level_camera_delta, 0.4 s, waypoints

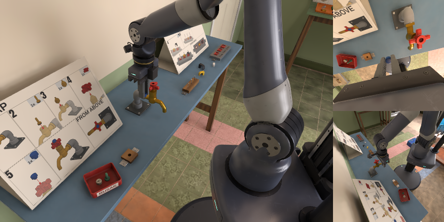R -51 502 658, 0 100 -1, 50 1 87, 16. Camera 686, 4 66 75, 100 -6 0

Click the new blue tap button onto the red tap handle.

R524485582500500500484
